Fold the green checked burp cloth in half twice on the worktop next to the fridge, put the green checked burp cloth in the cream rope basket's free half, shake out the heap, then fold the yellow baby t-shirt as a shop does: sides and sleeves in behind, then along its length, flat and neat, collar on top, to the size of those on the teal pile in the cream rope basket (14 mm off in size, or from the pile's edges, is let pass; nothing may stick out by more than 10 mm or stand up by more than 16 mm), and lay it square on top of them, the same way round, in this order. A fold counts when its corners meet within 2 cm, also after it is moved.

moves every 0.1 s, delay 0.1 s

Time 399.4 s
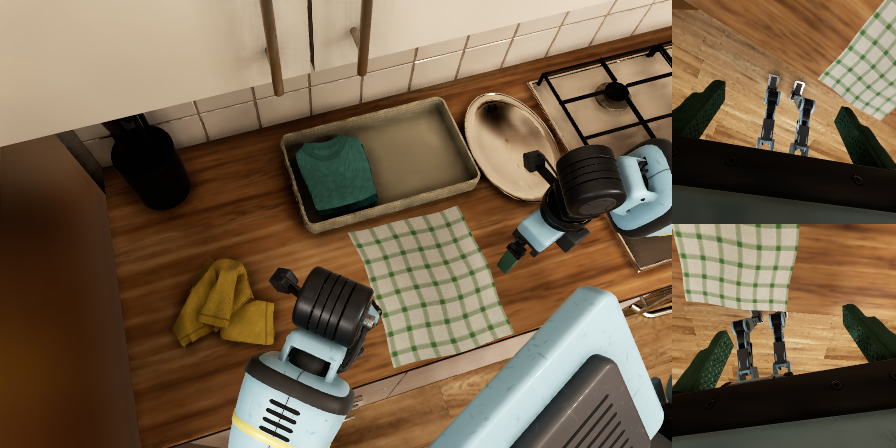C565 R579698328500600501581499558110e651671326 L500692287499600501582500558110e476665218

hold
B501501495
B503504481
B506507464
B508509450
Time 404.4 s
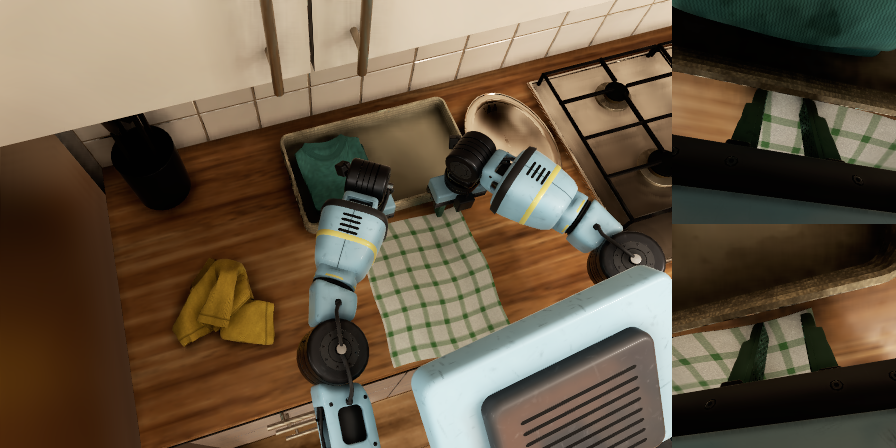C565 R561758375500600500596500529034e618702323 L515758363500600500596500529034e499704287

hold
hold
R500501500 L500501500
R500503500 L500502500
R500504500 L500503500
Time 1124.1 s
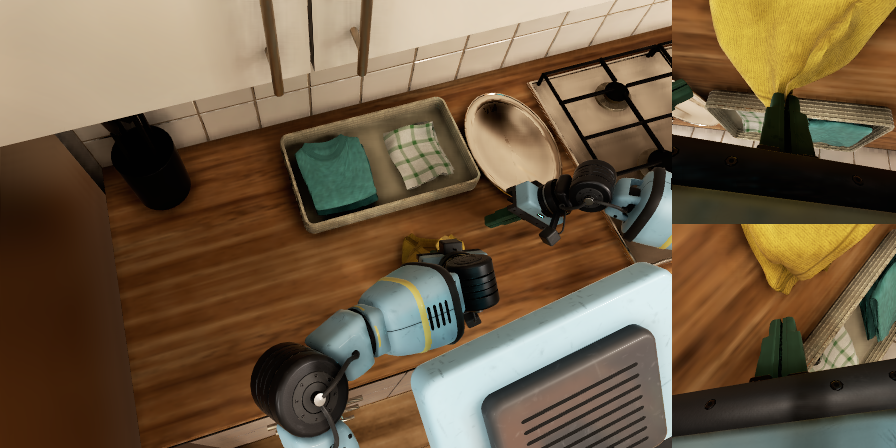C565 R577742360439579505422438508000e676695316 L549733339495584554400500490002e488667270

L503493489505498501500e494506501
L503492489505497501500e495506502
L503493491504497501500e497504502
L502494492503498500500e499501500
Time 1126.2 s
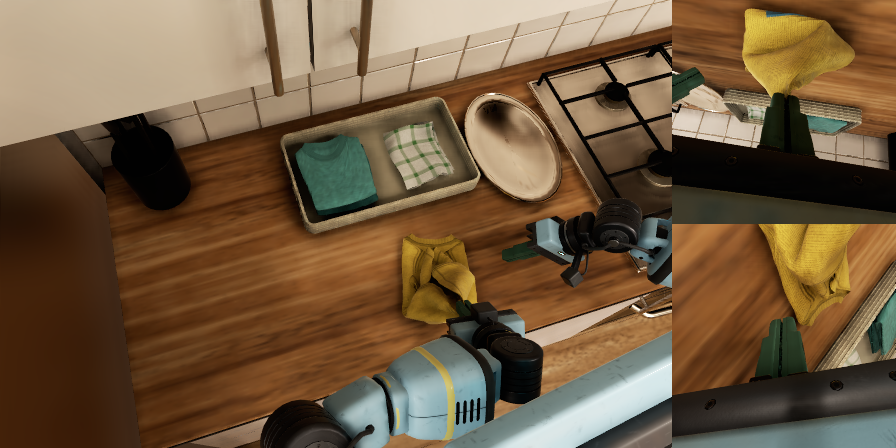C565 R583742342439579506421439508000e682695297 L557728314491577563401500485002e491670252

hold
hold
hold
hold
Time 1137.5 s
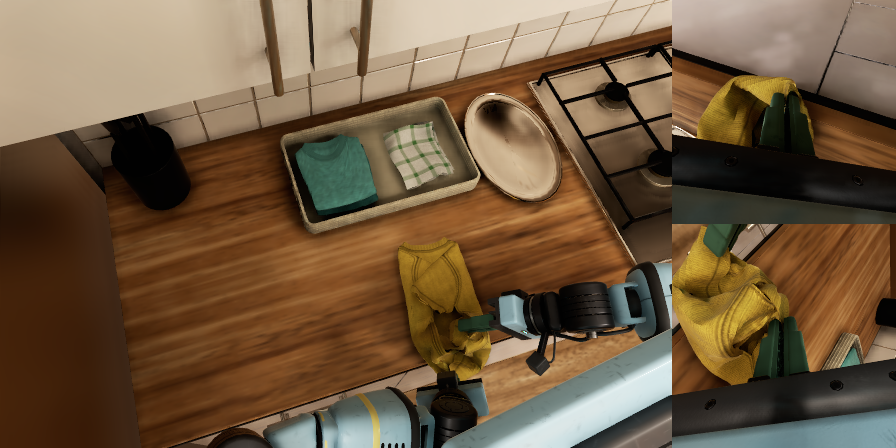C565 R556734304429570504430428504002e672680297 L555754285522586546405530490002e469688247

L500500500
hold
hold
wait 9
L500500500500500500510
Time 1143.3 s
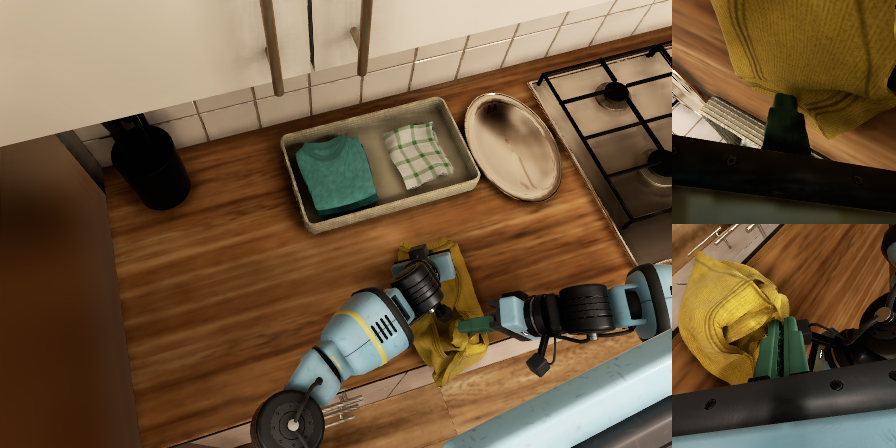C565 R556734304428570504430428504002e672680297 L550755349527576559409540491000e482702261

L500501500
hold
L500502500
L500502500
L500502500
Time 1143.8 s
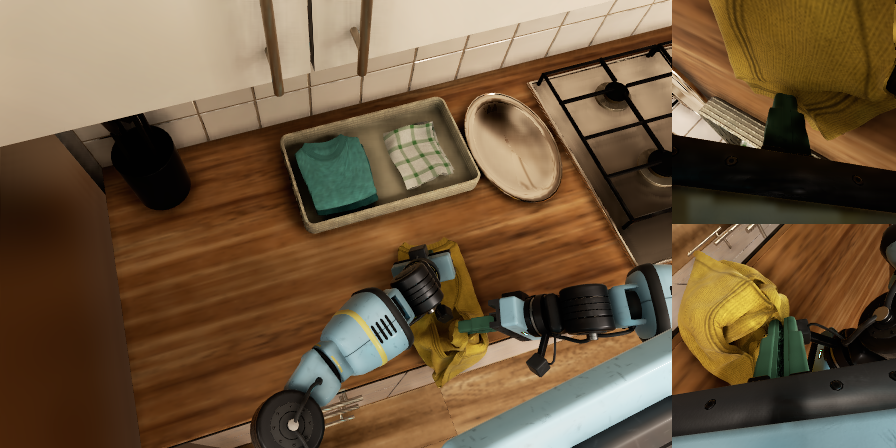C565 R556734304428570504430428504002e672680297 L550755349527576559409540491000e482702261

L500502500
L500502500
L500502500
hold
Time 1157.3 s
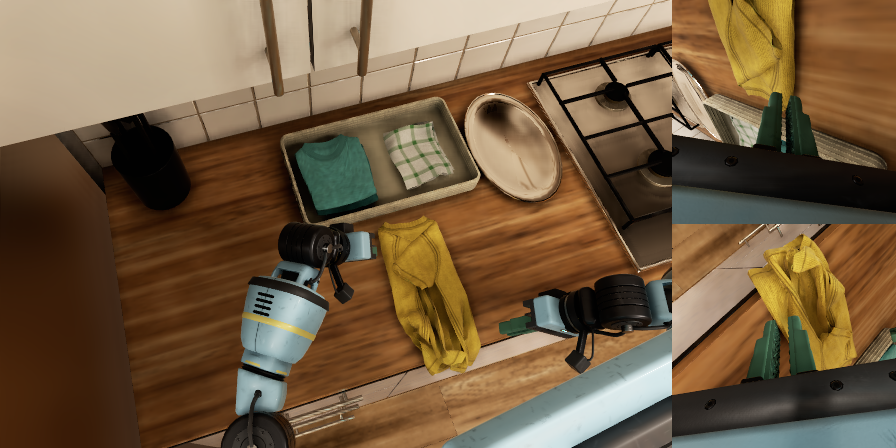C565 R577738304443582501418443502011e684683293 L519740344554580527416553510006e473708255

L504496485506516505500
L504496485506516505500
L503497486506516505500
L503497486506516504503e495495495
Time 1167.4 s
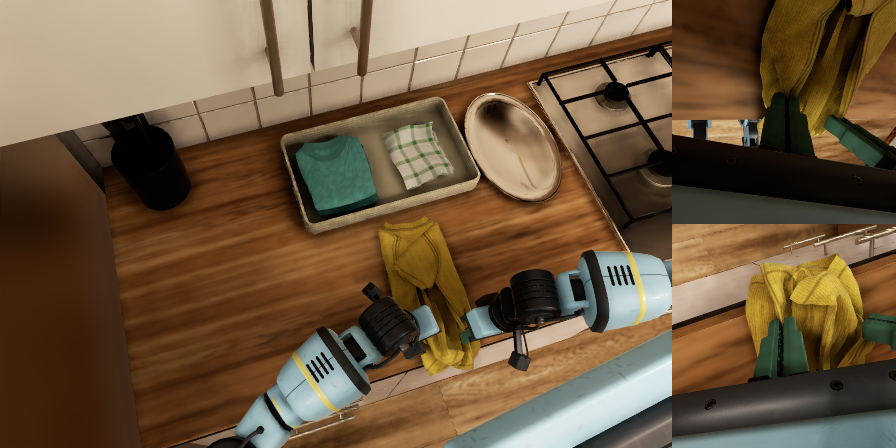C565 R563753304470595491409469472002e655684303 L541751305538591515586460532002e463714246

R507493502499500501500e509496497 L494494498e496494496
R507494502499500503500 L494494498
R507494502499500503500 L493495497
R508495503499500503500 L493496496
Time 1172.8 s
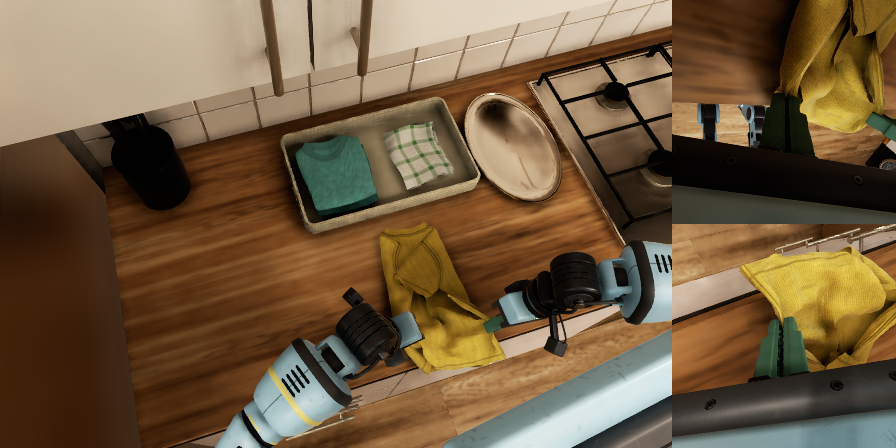C565 R573747307461591488413459473002e670686300 L533745301539591515585459532002e458712240

R503501504499498503500 L496495502501499496500
R504501505499497503500 L496494502501499496500
R504501504499497503500 L496494502502499496500
R504501504499497503500 L495495502502499497500
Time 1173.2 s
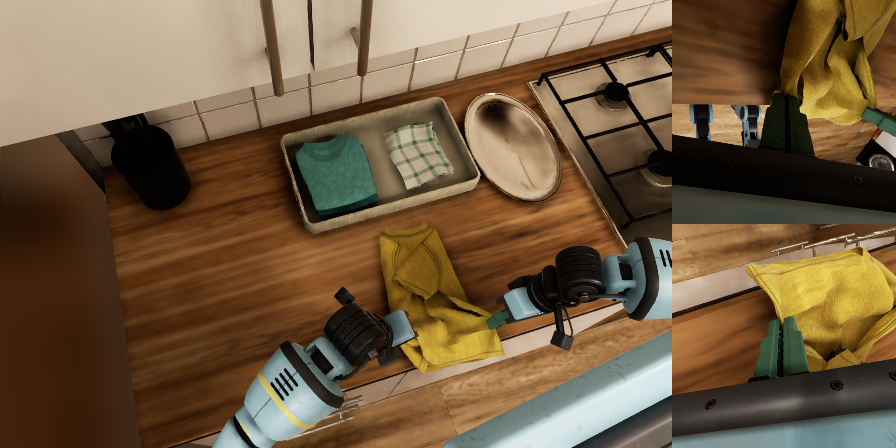C565 R575747309458589485416455470002e672689300 L531743302543589517582454533002e456713238

R504501504499497503500 L496495502501499497500
R503501504499498503500 L496495502501499496500
R503501503499498502500 L496496502501499497500
R502500502499498502500 L497497501501499498500
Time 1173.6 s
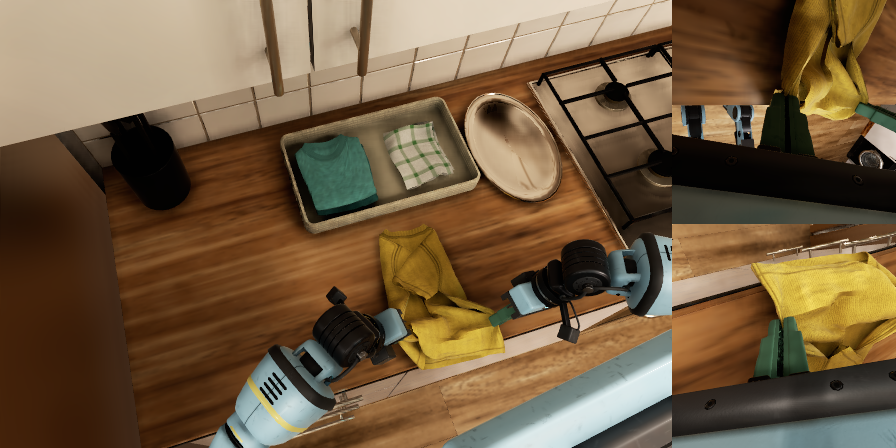C565 R576748311455587482419451468002e675692300 L529741303548586519579449533002e454713235

R501500501 L499498501501500498500
R501501501
hold
hold
hold
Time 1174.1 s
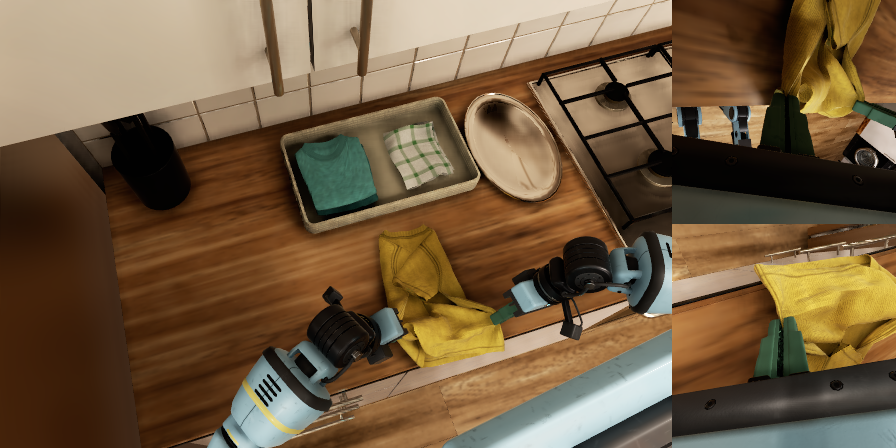C565 R577748311454587481420450467002e676693300 L528740303549585520578447533002e454714234

hold
hold
R500500499
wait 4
R501500497 L500500497
R502500494500499501500 L501501493500501500500
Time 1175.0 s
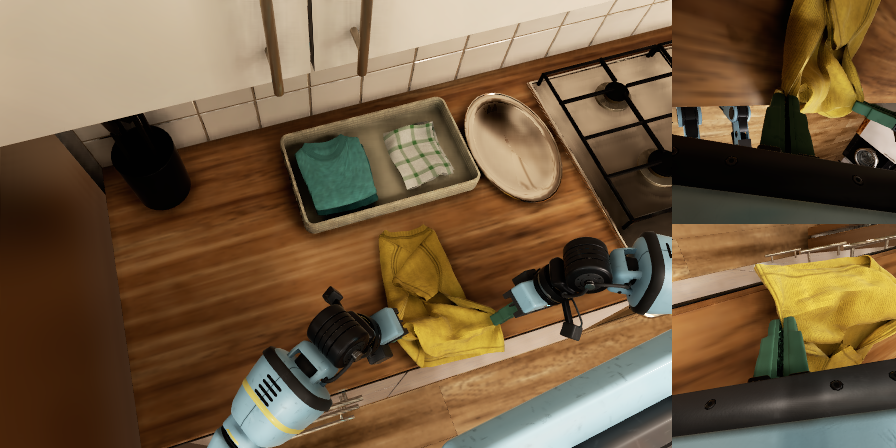C565 R577748311454587481420450467002e676693300 L529740303549585520578447533002e454714234

R503500491500498501500 L502502490500503500500
R504500489499498501500 L503503488500503500500
R505501488 L503503487500503500500
R504501488500498501500 L504503487500504500500
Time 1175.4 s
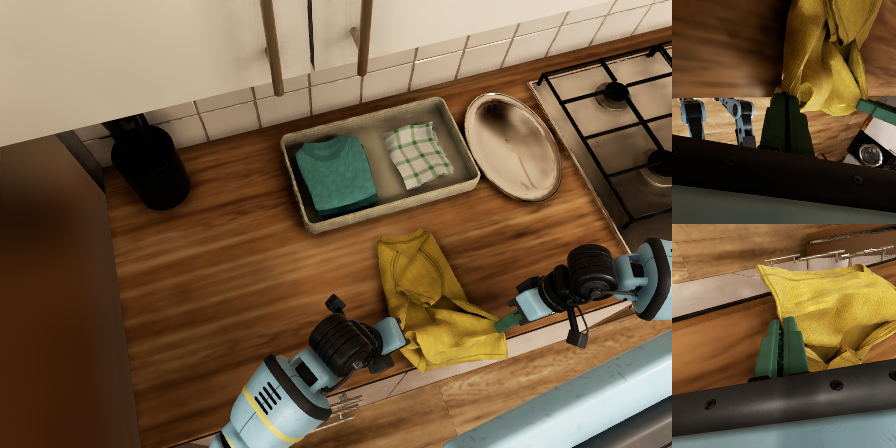C565 R578748308453586480421449465002e678694299 L529741299550585519579447530002e452714232

R504500488500498501500 L503503487500504500500
R505500488499498501500 L503503487500503500500
R504500488499498501500 L503503487500503500500e496498493
R504501488 L503503487500503500500
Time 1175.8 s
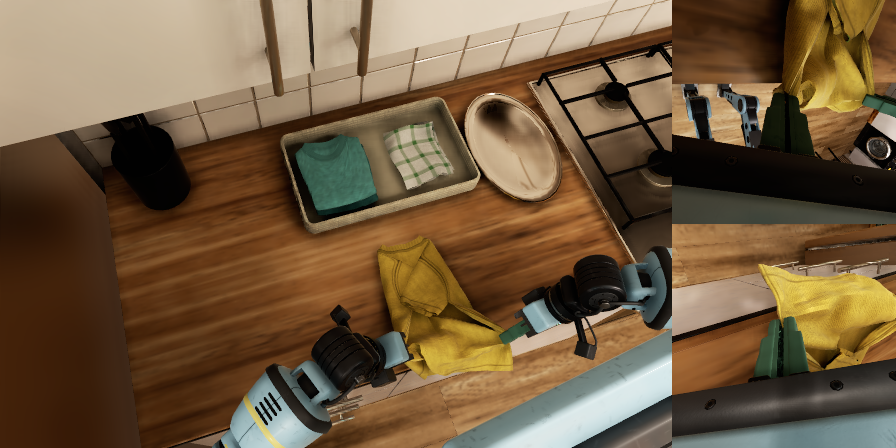C565 R580749302453585478423448463002e681694298 L531742292551585516581447526002e451715230

R504501490500498500500 L503502488500503500500
R504501491 L503502490499503500500
R502500493500499501500 L502501492
R501500496 L501501495500501500500
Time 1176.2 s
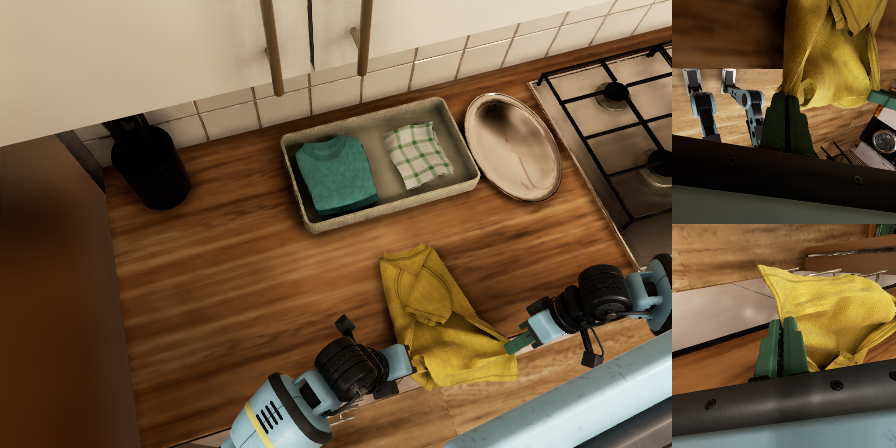C565 R582749297453585477424447462002e684694297 L532743288551585514582447523002e450715228

R501500498
L500500499
hold
L500500500
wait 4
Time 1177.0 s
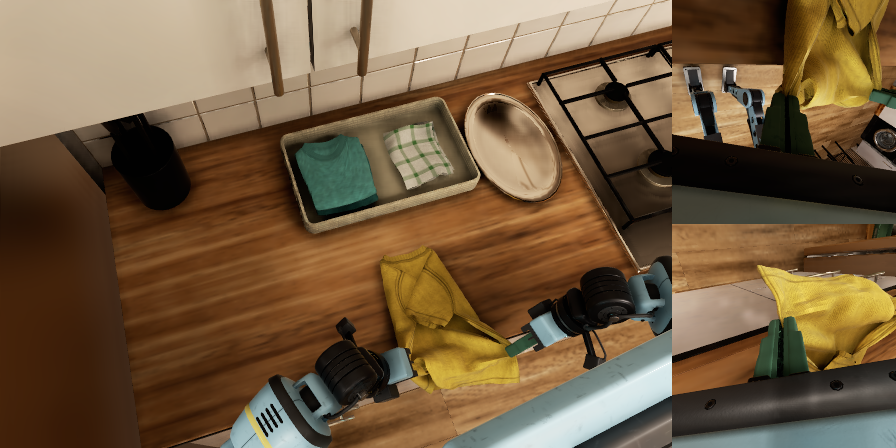C565 R582749296452585477424447462002e684695297 L532744287551585513582447522002e450715227

L500503500
L499505499500499499500
L499508498501498499500
L499510498501498499500
L498511499500498498500
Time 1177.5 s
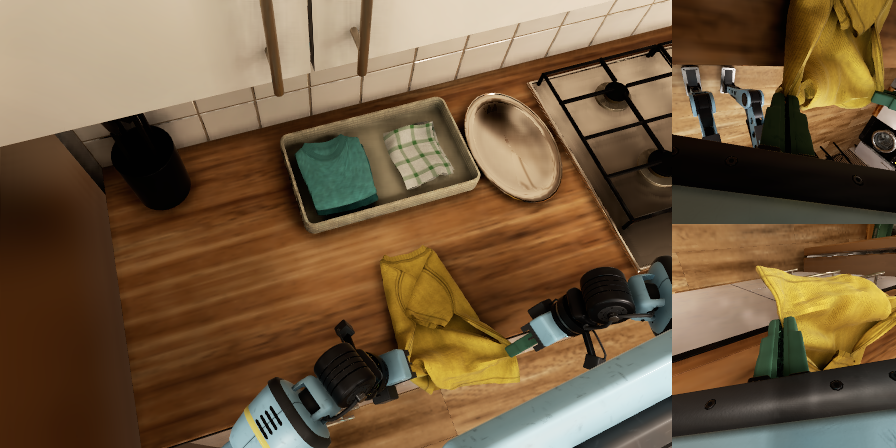C565 R582749296452585476424447462002e684695297 L532746286551584515581446523002e449716226

L498511499500498498500
L499510499501498499500
L499509499501498500500
L499506499
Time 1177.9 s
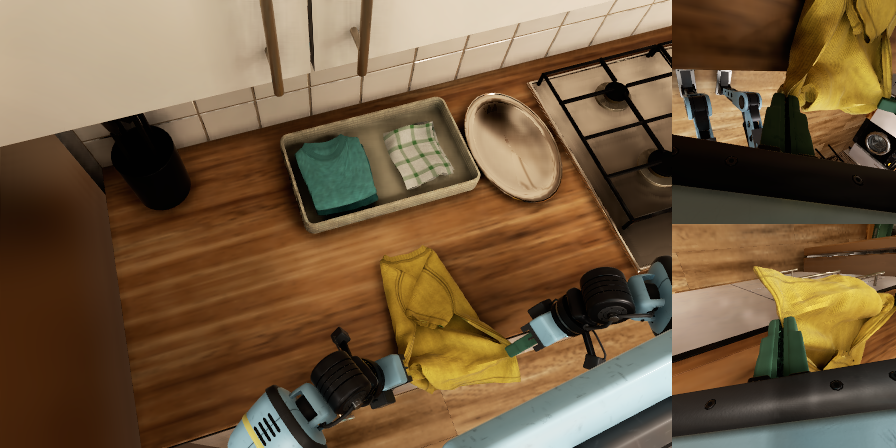C565 R582749296452585476424447462002e684695297 L531750286553583517579445525002e448719223

L500505499500499499510
L500503500500499499508
hold
hold
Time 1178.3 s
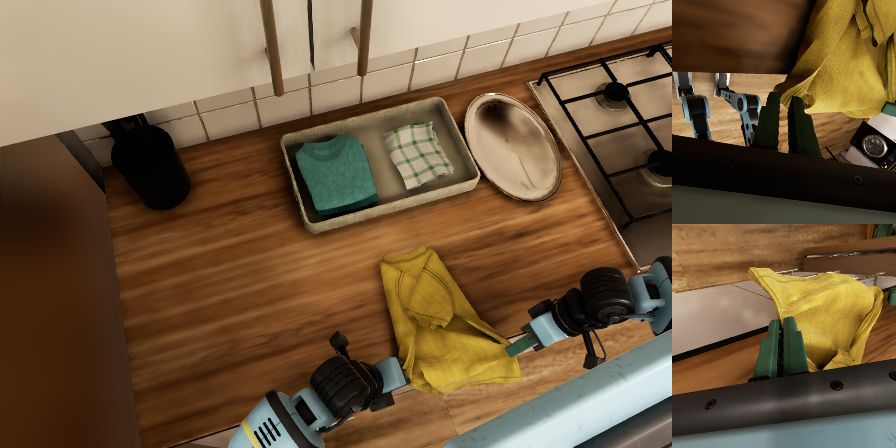C565 R582749296452585477424447462002e684695297 L531753285553583518578444526010e448720222

L500499500500500500510
hold
hold
hold
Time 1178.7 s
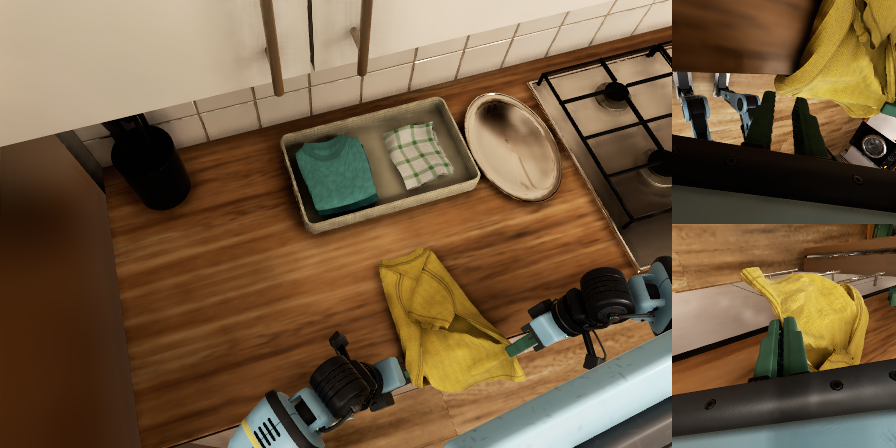C565 R582749296452585477424447462002e684695297 L531753286553583518578444527019e448720222

L500500500500500500510
hold
hold
hold
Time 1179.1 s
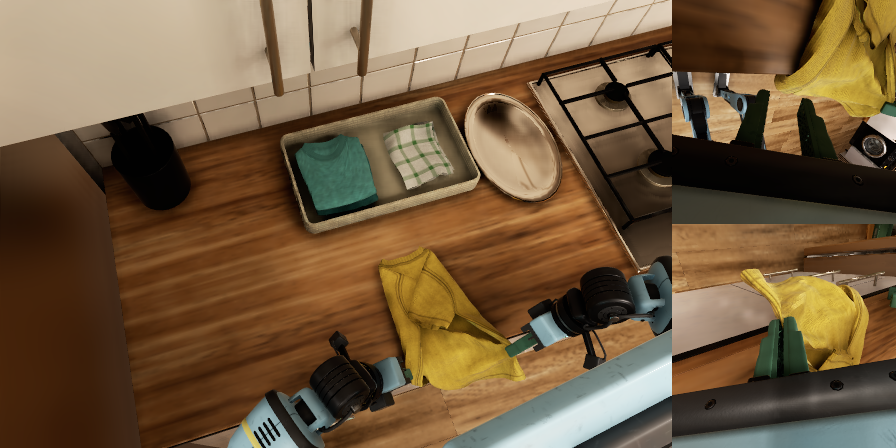C565 R582749296452585477424447462002e684695297 L531752286553583518578444527029e448720222

hold
L498496499500499499500
L496491499501497499500
L494487498501495498500
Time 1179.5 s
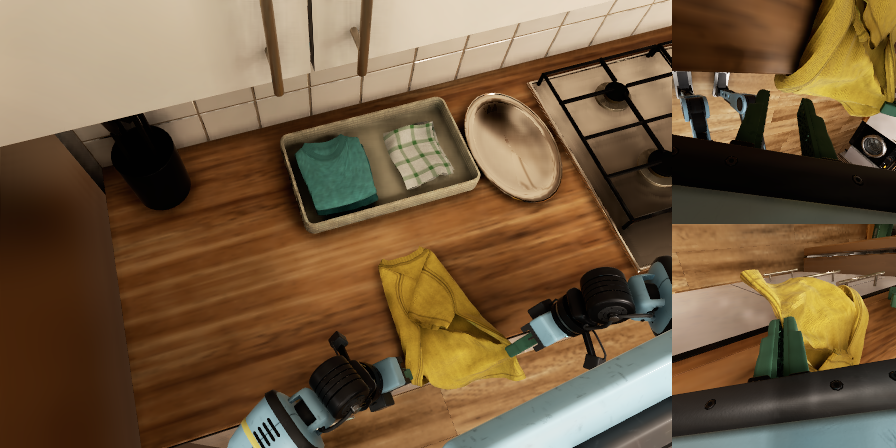C565 R582749296452585476424447462002e684695297 L531752285554582518578443527029e447720221

L493485497501494497500
L493486496501493497500
L495488495501493497500
L496490494502492496500
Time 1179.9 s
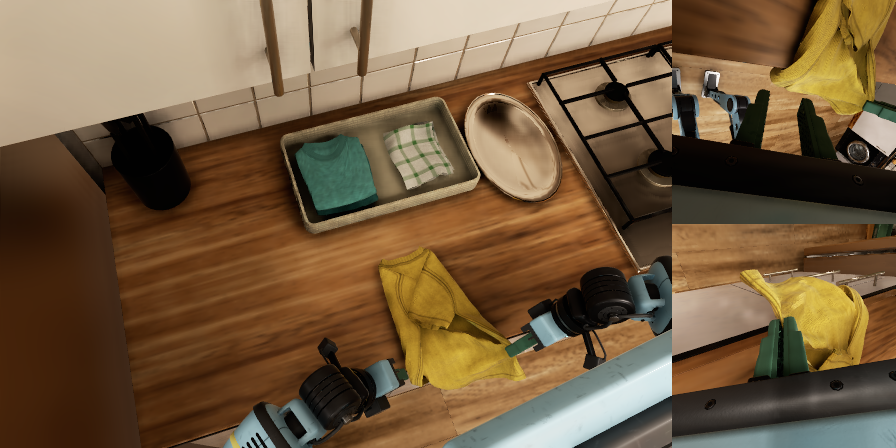C565 R582749296452585476424447462002e684695297 L528746284555580525573440533029e445718216

L497492493502492496500
L497494492502492497500
L499495492502493497500
L500497493501495497500
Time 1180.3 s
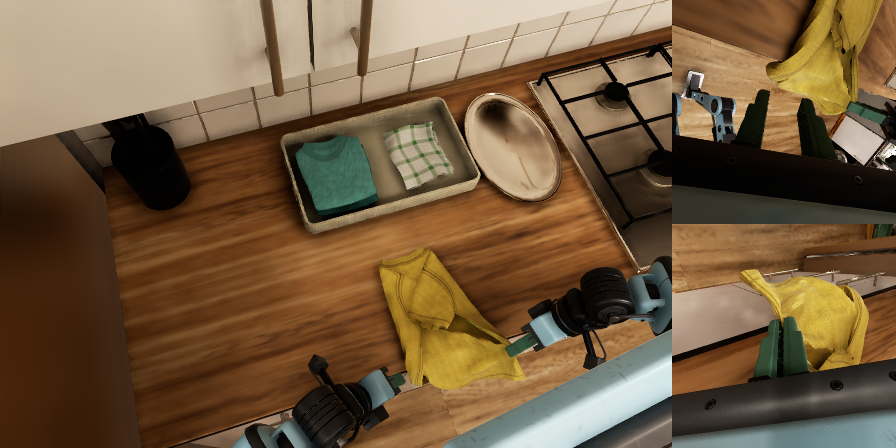C565 R582749296452585476424447462002e684695297 L526742281555576534565435539029e443717209

L500499495501496498500
hold
hold
L500500500
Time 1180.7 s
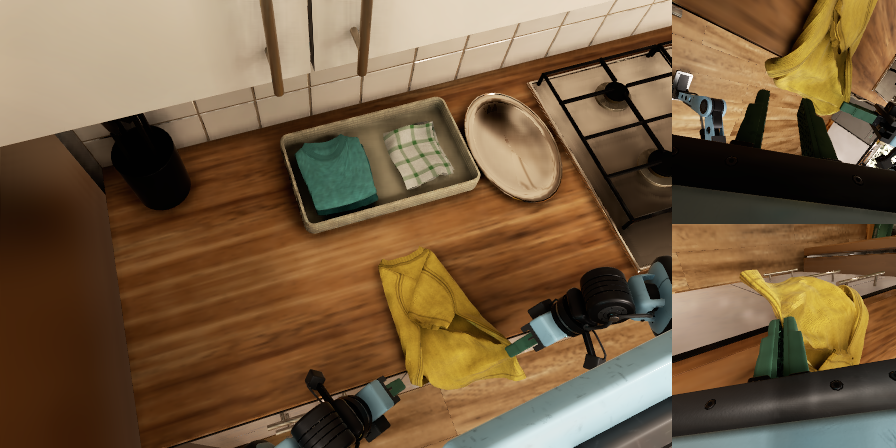C565 R582749296452585477424447462002e684695297 L526741279555574538561433542029e442717205

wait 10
L499500500
R498500501 L498500501 B499499500
R496500503e496496501 L496500503 B497497500
R494500505 L494500504e500497499 B494496500
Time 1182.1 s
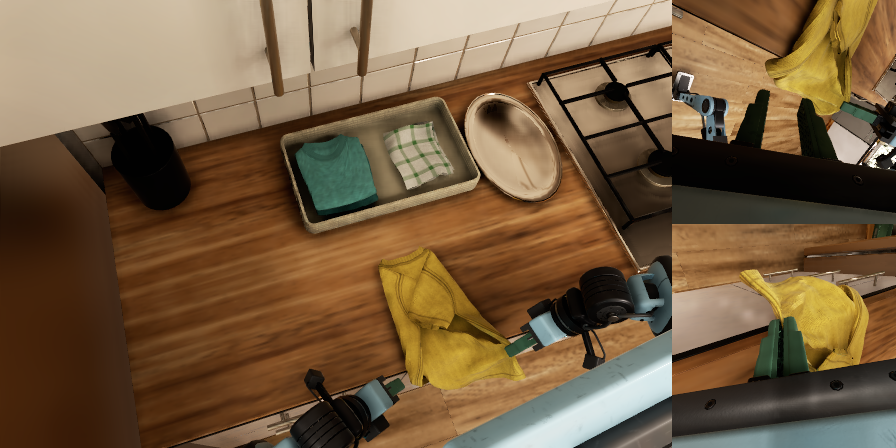C565 R582749297452585476424447462002e684695297 L526741279555574538561433542029e442717204

R493499506 L493499505 B492494500
R491499506 L491499506 B491493500
R490501507 L489501508 B489492499
R489500508 L488500509 B488492499
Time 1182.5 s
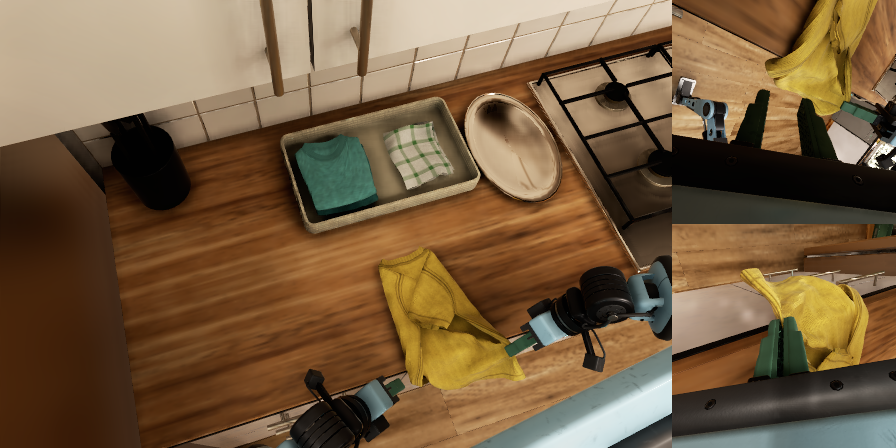C565 R582749297452585476424447462002e684693296 L526741279555574538561433542029e445716201

R488499509 L488500508 B488492500
R488500509 L489500508 B488491500
R488501509 L488500509 B489491500
R489500508 L489500508 B489492499
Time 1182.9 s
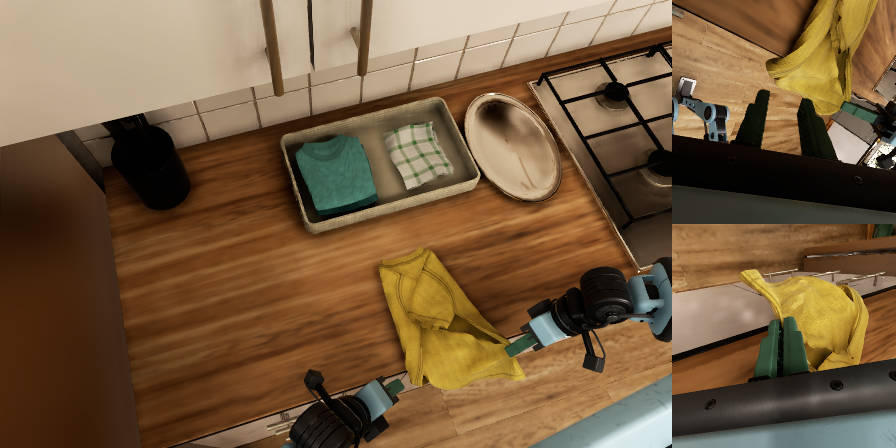C565 R582749296452585476424447462002e684694294 L526741279555574538561433542029e450716197

R490500508 L490500507 B490493499
R491500506500499500500 L491500506 B491494500
R492500505 L493500505 B493495500
R494500504 L494501504 B495496500
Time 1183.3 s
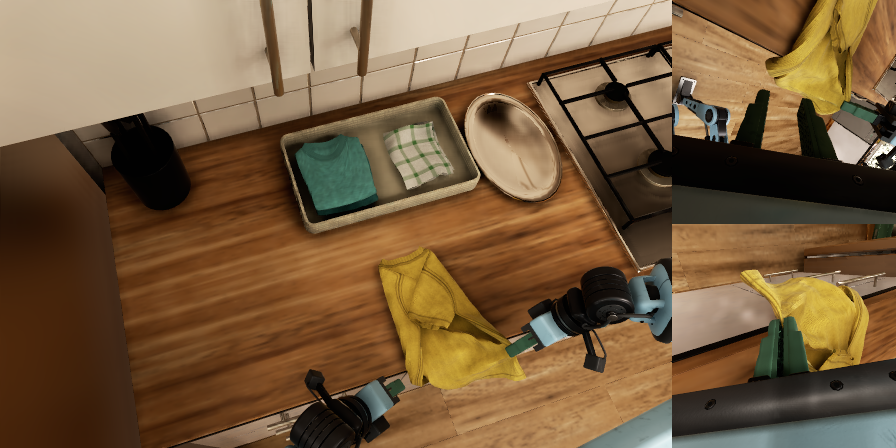C565 R582749296453585476425447461002e683694293 L526741279555574538561433542029e455717194

R497500503 L496501503 B497497500
hold
hold
hold
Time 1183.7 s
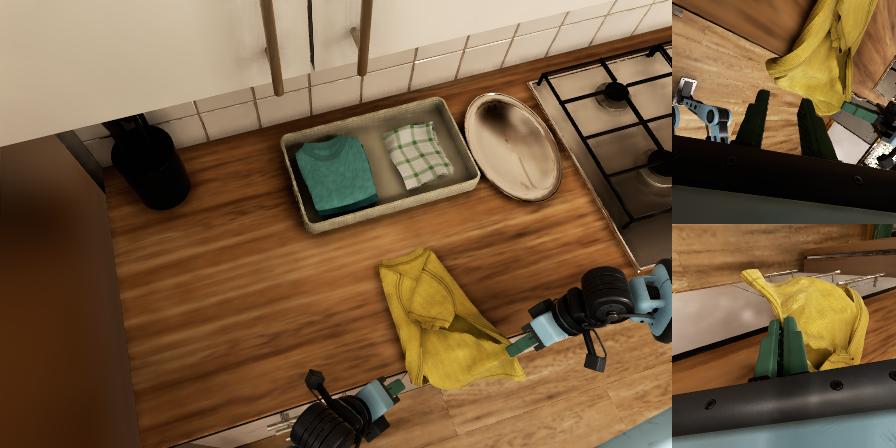C565 R582749296452585476425447461002e683694292 L526741279555574538561433542029e456717193

hold
R500500500
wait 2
L501503499502499498500
L502506498503499496500
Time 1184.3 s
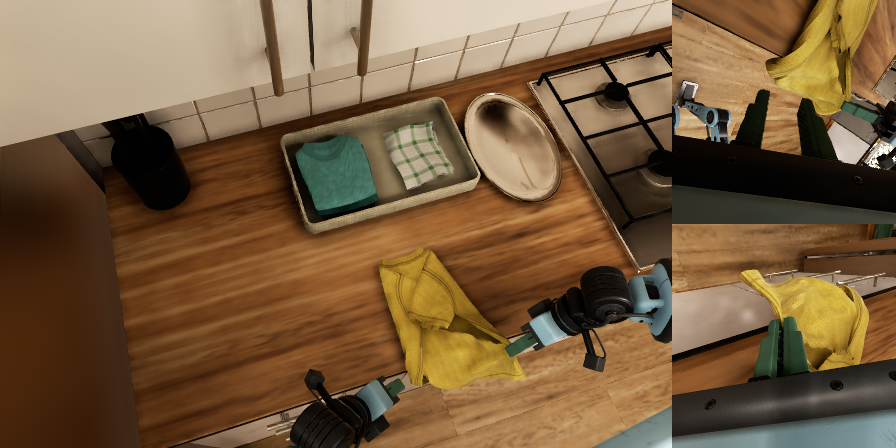C565 R582749296453585476425447462002e683694292 L526741279555574538561433542029e456717193

L503509496505498493500
L504511495506498492500
L503512495507498491500
L504512496507497491500
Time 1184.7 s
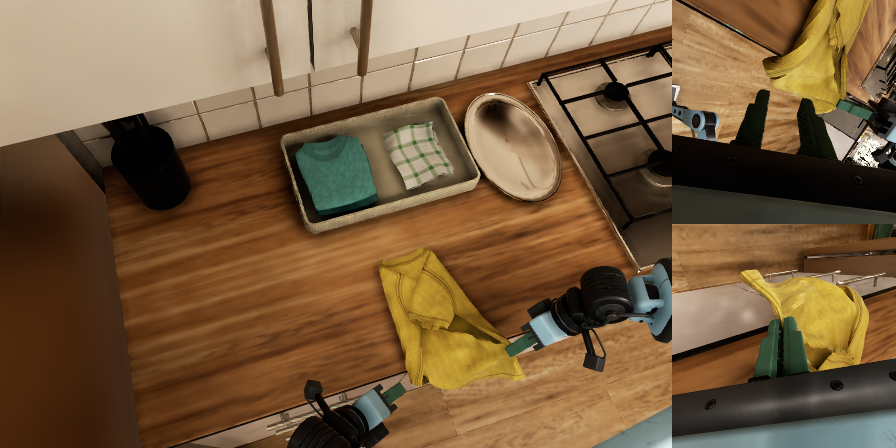C565 R582749296453585476425447462002e683694292 L527745278561566544553425538029e456719187

L504512495507497491500
L504512495507498491500
L504512495507498491500
L504512495506498491500
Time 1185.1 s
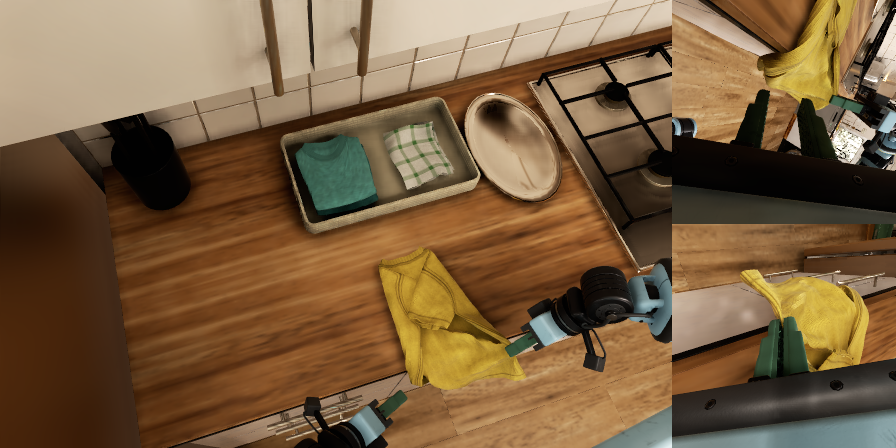C565 R582749296453585476425447462002e683694292 L529750275567552553541414531029e455721178

L503510495506498492500
L503509496505498493500
L502507497504498495500
L501505499503499497500
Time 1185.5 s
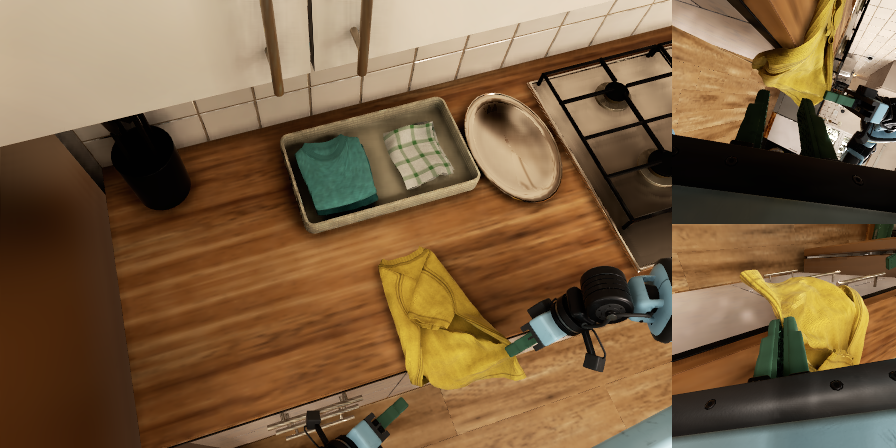C565 R582749296453585476425447462002e683694292 L531755273571538559529407525029e456723173

hold
hold
L500500500
hold
L500499500500499500496
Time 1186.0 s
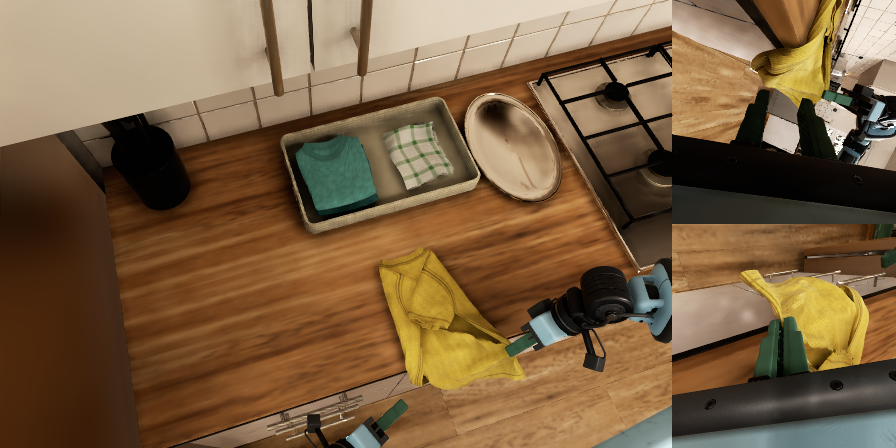C565 R582749296453585476425447462002e683694292 L531756273571534561526406522029e456724172

L499492503498499501500
L497484507496498504493
L496477512494496506500
L496473516492495508493
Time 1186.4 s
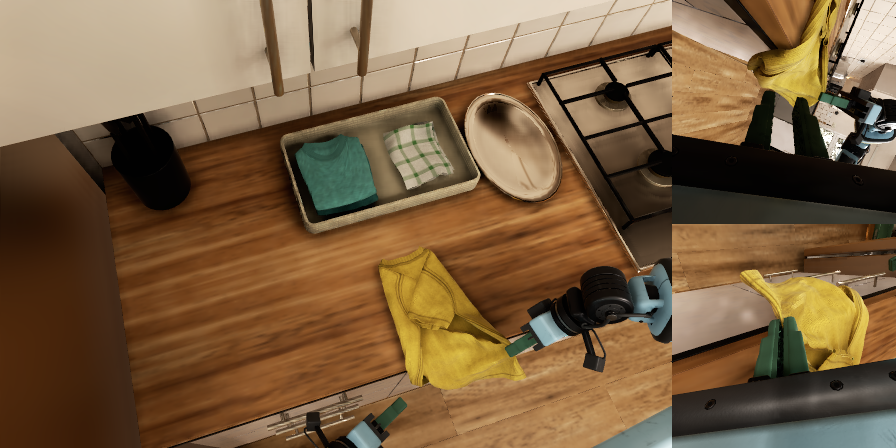C565 R582749296453585476425447461002e683694292 L530753275569538561528407525018e456722173

L495475519492495508500
L495480521492494508500
L496489522492494507500e501494530
L498494524493494506497
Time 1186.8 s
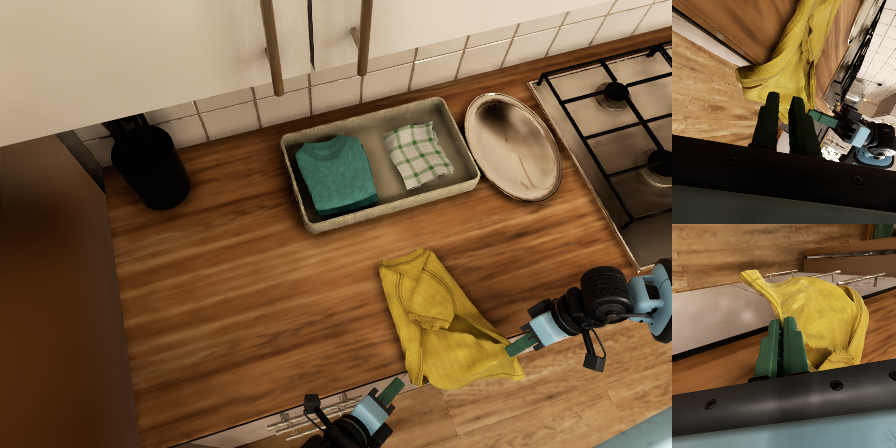C565 R582749296453585476425447461002e683694292 L528742282559553561537415538011e455720183

L501497528493494505500
L503498531494494505500
L505499533494494505500
L506499534494494505497
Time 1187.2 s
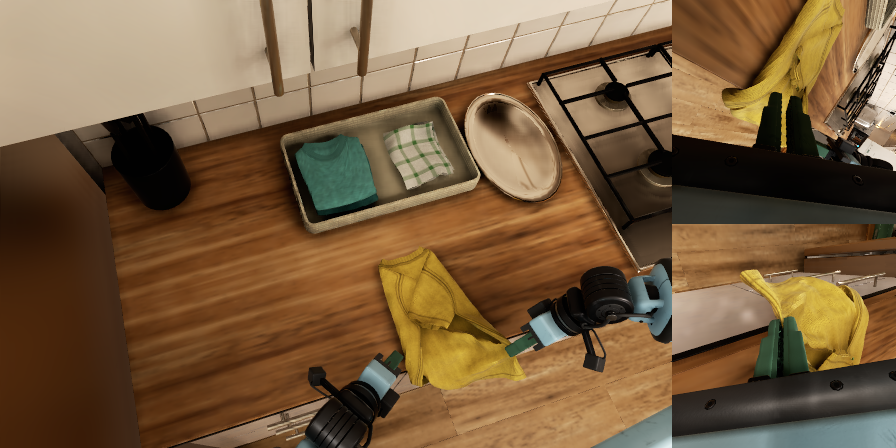C565 R582749296453585476425447461002e683694292 L528740295549564560539423550007e458718199

L507499535494494505500
L506500535494494505500
L506500534494494504500
L506501534495495503500
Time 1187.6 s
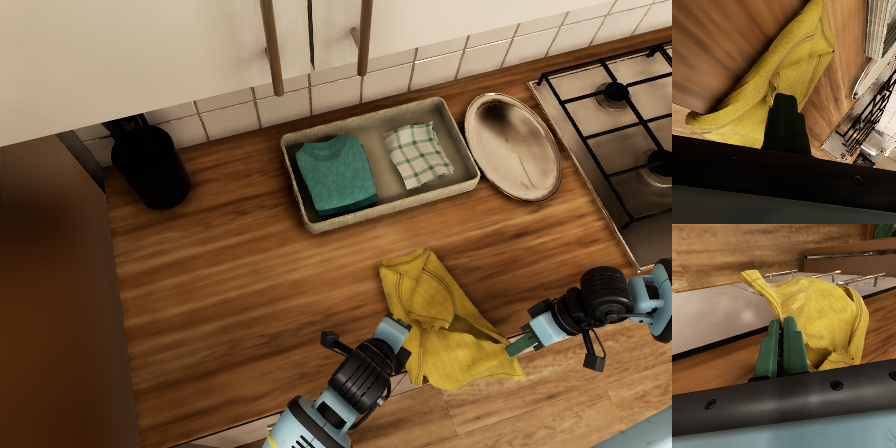C565 R582749296453585476425447461002e683694292 L531740310538573557540431561000e465717218

L506503535e520494529
L506505536500499501500
L506508536
L507513534
